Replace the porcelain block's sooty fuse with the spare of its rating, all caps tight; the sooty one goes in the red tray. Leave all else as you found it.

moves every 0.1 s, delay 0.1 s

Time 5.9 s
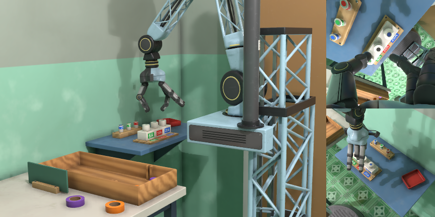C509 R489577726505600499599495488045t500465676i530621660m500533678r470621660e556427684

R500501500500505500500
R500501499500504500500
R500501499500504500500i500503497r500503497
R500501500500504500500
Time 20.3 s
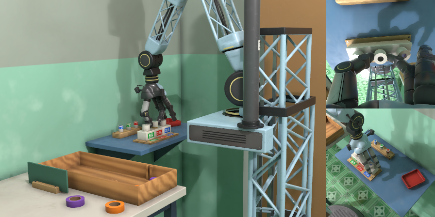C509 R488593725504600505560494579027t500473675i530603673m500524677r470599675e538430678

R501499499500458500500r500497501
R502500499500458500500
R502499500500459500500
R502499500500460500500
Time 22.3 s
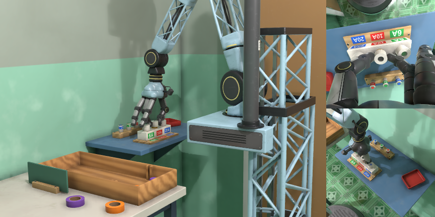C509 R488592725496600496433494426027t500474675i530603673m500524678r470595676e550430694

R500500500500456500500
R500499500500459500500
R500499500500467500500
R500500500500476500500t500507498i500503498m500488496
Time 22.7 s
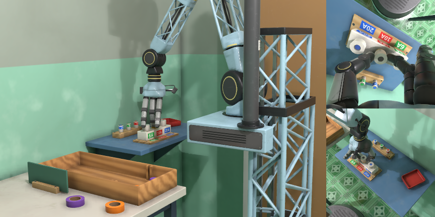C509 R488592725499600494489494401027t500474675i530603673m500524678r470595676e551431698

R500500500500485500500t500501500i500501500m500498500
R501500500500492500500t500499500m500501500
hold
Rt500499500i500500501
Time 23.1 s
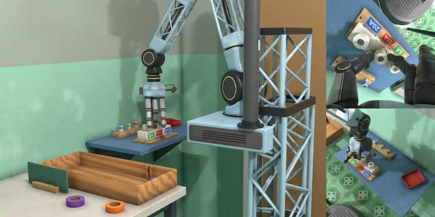C509 R488592725500600494510494401031t500472676i530603673m500526678r470595676e552431700

R500500500i500498501m500501500
Rt500496500i500502499m500504500r500504498
Rt500495500m500505500
R500500500500506500500t500496500i500508495m500503500r500506497
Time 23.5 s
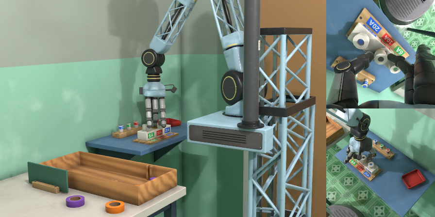C509 R488592725500600494509494401035t500470676i530601675m500528678r470597675e552431700

R500499500500515500500t500498500i500513491r500514492
R501498500500527500500i500510493r500516490
R501498500500539500500i500514490r500515490
R500498500500545500500i500509493r500511492
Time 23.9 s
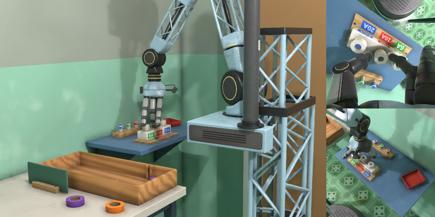C509 R489592725499600494479494402040t500467676i530611669m500530678r470611667e552431698

R500499500500545500500r500508494
R502500500500544500500i500505496r500506496
R502500500500543500500t500497501i500505496r500504497
R500500500500542500500i500505496
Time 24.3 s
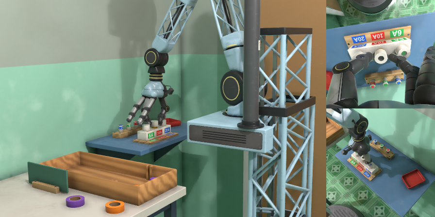C509 R489591725495600496422494438039t500468675i530617664m500530678r470623659e551429693

R500500500500541500500t500499500i500505495r500501499
R500500500500540500500i500505496
R500500499500539500500i500505496
R500500499500538500500r500501499
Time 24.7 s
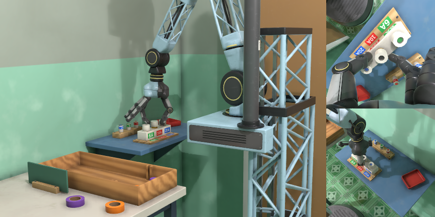C509 R489591725494600500400494495040t500467676i530621661m500530678r470624658e550429689

R500500499500538500500i500503497
R500499499500537500500
R500499499500537500500
R500500500500537500500
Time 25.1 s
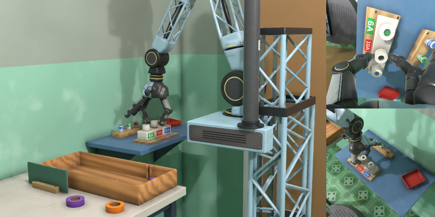C509 R489591725495600503414494550040t500467676i530625657m500530678r470625657e548428686

R500500500500537500500
R499500500500536500500
R499500499500537500500
R500500500500538500500
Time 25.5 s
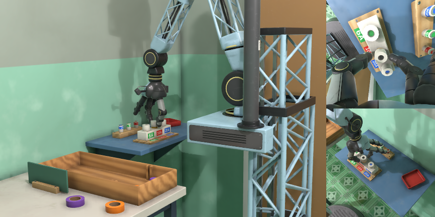C509 R488591725497600505454494589040t500467676i530625657m500530678r470625657e546428683

R500500500500538500500
R499500500500539500500
R499500500500540500500
R499500500500540500500
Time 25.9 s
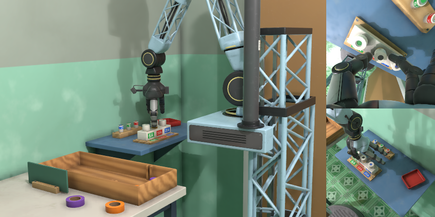C509 R488591725500600506512494599040t500467676i530625657m500530678r470625657e543429681

R500500500500541500500
R500500500500543499500
R499500500500544500500
R499500500501546500500m500501500
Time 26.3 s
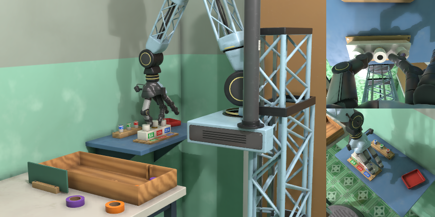C509 R488591725504600504569494572039t500468675i530625657m500530678r470625657e540430679

R500500500500547500500
R500500501500547500500
R500501501500548500500
R500501500500548500500
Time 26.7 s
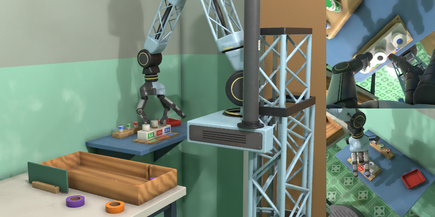C509 R488591725506600501599494509041t500467676i530625657m500531678r470625657e536430677

R500502501500547500500
R500502501500541500500t500503500m500496500
R500502501500532500500t500504500m500495500
R501501500500519500500t500504500
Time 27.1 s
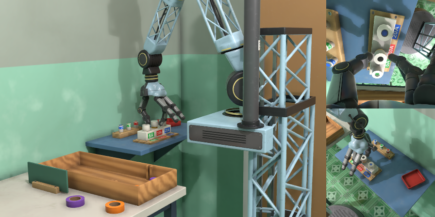C509 R488592725505600497584494446038t500468675i530625657m500529678r470625657e532432675

R500501500500507500500t500504500m500495500
R500500500t500499500m500495500
Rm500495500
Rt500503499i500499501m500496498r500499501
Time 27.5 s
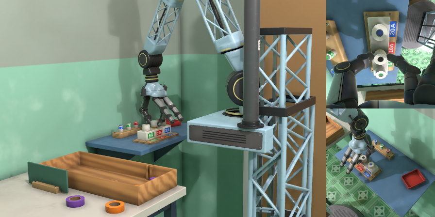C509 R488592725505600497577494436031t500470676i530625657m500525678r470625657e531432674

R500500500500493500500t500509498i500493506m500490496r500494505
R500500500500484500500m500489496r500493506
R500500500500472500500t500506499i500492506m500491497r500492506
R500499500500460500500t500507498i500492506m500489496r500492506
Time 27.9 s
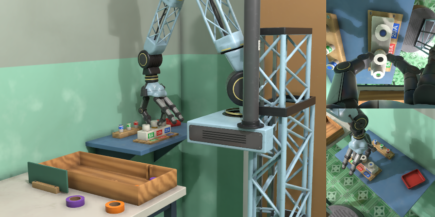C509 R488593725505600497587494450029t500472675i530619662m500524678r470619661e532432675

R500499500500453500500t500508498i500492506m500487496r500492506
R500500499500452500500t500509497i500492505m500486495r500492505
R500500499500452499500t500510497i500492505m500484495r500492505
R500499499500452499500i500492505r500492505
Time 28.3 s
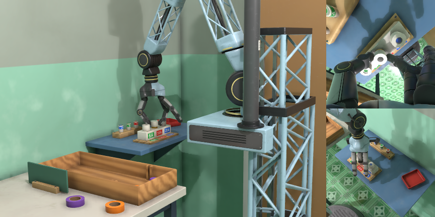C509 R488592725506600501598494518028t500472675i530609669m500523677r470609668e535431677

R501499499500453500500t500511497i500492505m500483494r500492505
R501499499500454500500i500492505r500492504
R501499499500455500500i500494503r500493504
R501500499500456500500r500494503
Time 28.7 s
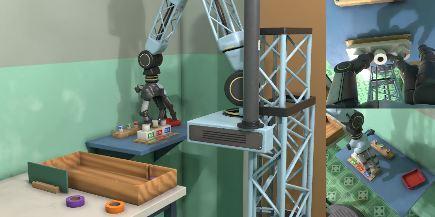C509 R488592725504600505562494578028t500472675i530600675m500523678r470599674e538430679

R502499499500457500500
R502499499500458500500i500498501
R502500499500460500500
R502500499500461499500
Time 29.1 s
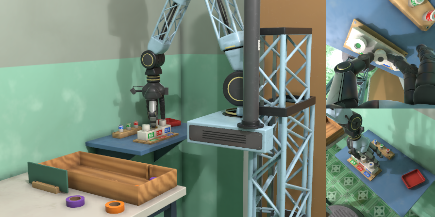C509 R488592725500600506502494600028t500473675i530596676m500524678r470595676e542429681

R502499500500461499500
R502499500500462500500
R502500500499462500500
R502500500499462500500
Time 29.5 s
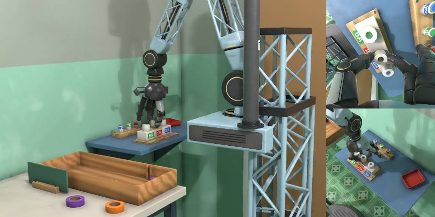C509 R488592725497600506446493584028t500473675i530595676m500524678r470595676e545429683

R502499500500463500500
R502499500500463500500
R502500500500463500500
R502500501500463500500
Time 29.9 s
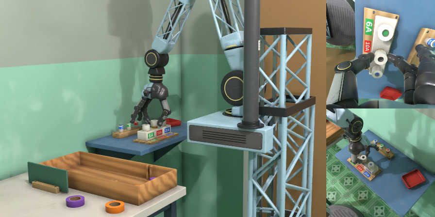C509 R488592725494600503409494541028t500473675i530595676m500524678r470595676e548429686

R502499501500462500500
R501500501500461499500
R501500501500461499500
R501499501500460500500
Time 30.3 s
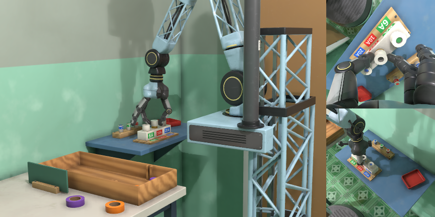C509 R488592725494600500402494484028t500473675i530595676m500524678r470595676e549429689

R501499501499459500500
R501500501500459500500
R501500501500458500500
R501499501500457500500
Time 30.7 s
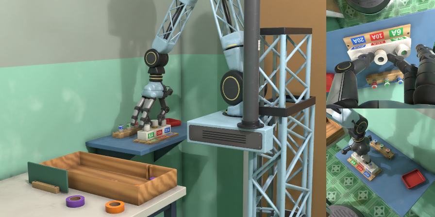C509 R488592725495600496430494429028t500473675i530595676m500524678r470595676e551429693

R500500501500456499500
R500500500500456500500
R500499500500462500500
R500499501500471500500
